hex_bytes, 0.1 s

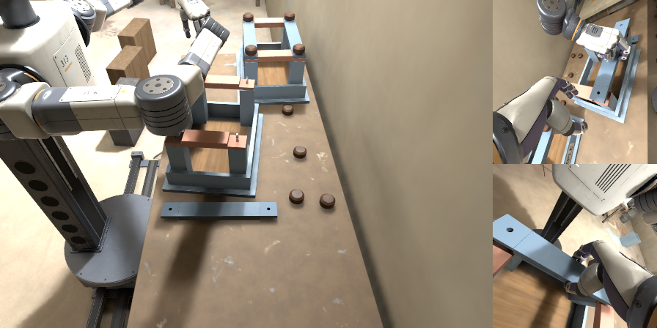R -197 600 846, 1 100 0, -100 1 10, 44, tips 15 18 124, 23 77 126, 6 77 125, -10 43 56, -22 42 51. L -175 512 1053, 0 100 0, -67 0 74, 63, tips 15 -8 124, 24 -86 126, 6 -86 126, -10 -40 66, -21 -39 60. Camera 821, -1 73 68, 100 1 0

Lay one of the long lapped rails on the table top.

8007FF814800800800B0580080080080080080080080080080080080080080080080080080080080080057B800800800800800800800800800800800800800800800
